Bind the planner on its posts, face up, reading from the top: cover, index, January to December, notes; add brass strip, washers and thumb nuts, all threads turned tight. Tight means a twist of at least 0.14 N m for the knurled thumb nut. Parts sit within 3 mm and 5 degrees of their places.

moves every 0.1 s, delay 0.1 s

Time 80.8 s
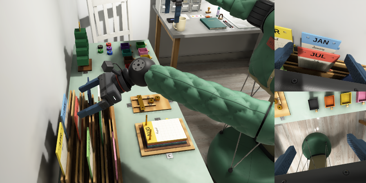C538 R541593508500600500476500597110e562574626 L456616386411543486484500599110e612589325

L492514498e488507509
L495514499
L498510500
L499506500
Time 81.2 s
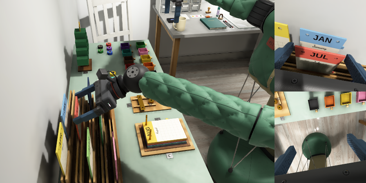C538 R541593508500600500476500597110e562574626 L452623386411543486484500599110e610592327

L500502499
L501500500
hold
hold
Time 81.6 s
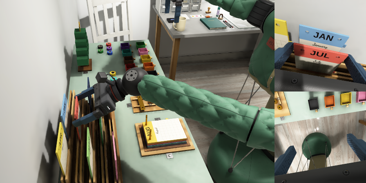C538 R541593508500600500476500597110e562574626 L451624386411543486484500599110e609593328

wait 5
L502498500499500500490
hold
L501498500
hold
hold
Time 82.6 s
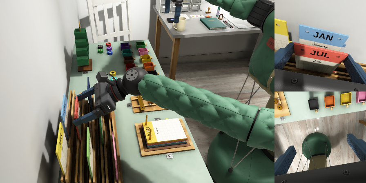C538 R541593508500600500476500597110e562574626 L451624386411543486484500599104e609592328

hold
L501495500
L501489500
L502482500
L502477500
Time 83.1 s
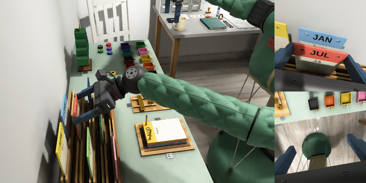C538 R541593508500600500476500597110e562574626 L451622386411543486484501599104e609592328

L501471500
L501465500
L501458500
L501451500
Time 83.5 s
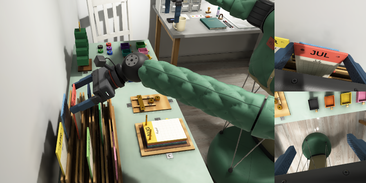C538 R541593508500600500476500597110e562574626 L452609386411543486484500599104e610586328

L502446500501500499500
L504445501501500497500
L506457501501500493500
L510476501502500487500
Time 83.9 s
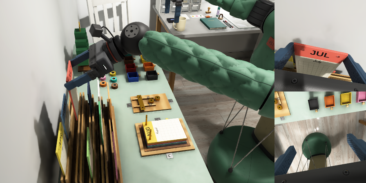C538 R541593508500600500476500597110e562574626 L452587386412546486484500599104e610576330

L512493502503500483500
L513499502504500482500e489487514
L514503502503500481500
L515502502503500481500
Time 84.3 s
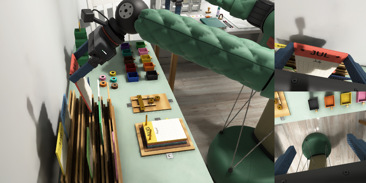C538 R541593508500600500476500597110e562574626 L457585386426566489484500599104e609567333

L516505503503500482500
L519508503503499482500
L522513504503499482500
L526519504504500481500
